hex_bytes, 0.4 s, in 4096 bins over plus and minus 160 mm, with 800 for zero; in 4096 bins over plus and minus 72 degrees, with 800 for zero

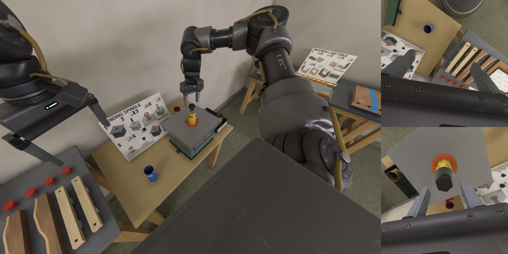R 7 428 559, 0 100 0, -84 0 -54, 60. L -250 239 174, 0 100 0, -43 0 -91, 110. Base. Camera 782, 0 75 66, 100 0 0

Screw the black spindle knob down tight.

8058004AD800800800753800800800800800800000800800800
